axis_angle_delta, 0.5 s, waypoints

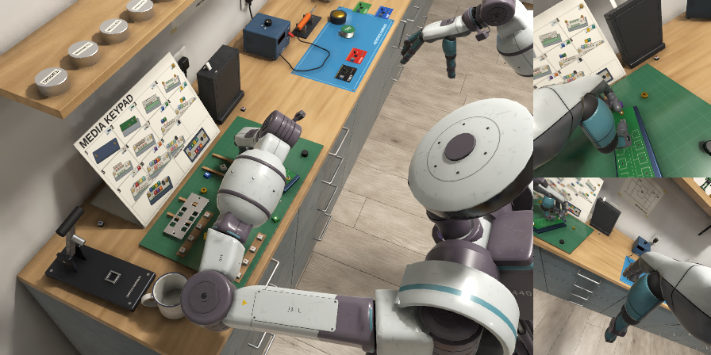R 326 -561 235, 0 0 -100, 100 -9 0, 119, tips 21 -14 152, 30 130 154, 6 130 155. L 697 -156 40, -4 -13 -99, -99 13 2, 15, tips 24 -33 134, 26 -81 135, 9 -56 78. Camera 262 696 1097, 27 -58 -77, -90 -43 1

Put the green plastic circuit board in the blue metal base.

right position: 0.1 0.0 0.0; thumb: 0.0 0.0 0.0
left position: 0.0 0.0 -0.5; rotation: 0.21 0.96 -0.17 0.2; gripper: 0.0; thumb: 0.0 -0.7 -0.2; index: 0.1 0.8 -0.2; middle: 0.0 0.0 0.1
